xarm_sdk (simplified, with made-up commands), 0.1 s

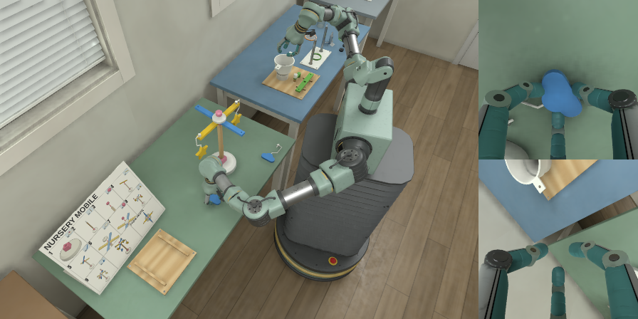R 405 -387 390, 38 -18 -91, -9 97 -23, 32, tips 0 -24 146, 21 12 146, -21 12 146. L 557 270 14, 1 0 -100, 21 98 0, 37, tips 0 28 146, 23 -13 145, -22 -13 145. Base. Camera 229 988 1298, 17 -59 -79, -96 -28 0
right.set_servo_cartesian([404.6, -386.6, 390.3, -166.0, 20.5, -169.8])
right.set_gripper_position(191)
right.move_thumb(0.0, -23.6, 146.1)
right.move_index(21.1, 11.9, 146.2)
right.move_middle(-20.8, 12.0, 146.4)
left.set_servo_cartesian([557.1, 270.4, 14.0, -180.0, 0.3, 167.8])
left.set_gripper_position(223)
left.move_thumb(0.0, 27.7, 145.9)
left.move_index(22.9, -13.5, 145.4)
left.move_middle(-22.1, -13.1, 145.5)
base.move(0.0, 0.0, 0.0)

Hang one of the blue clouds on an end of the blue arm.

right.set_servo_cartesian([404.7, -386.5, 390.4, -166.0, 20.5, -169.8])
right.set_gripper_position(192)
right.move_thumb(0.0, -23.2, 146.0)
right.move_index(20.5, 11.4, 146.1)
right.move_middle(-20.7, 11.4, 146.3)
left.set_servo_cartesian([557.5, 270.8, 19.1, -179.9, 0.3, 167.8])
left.set_gripper_position(135)
left.move_thumb(0.0, 10.5, 139.0)
left.move_index(5.3, -2.3, 136.4)
left.move_middle(-4.3, -2.1, 136.4)
base.move(-0.1, 0.0, 0.0)
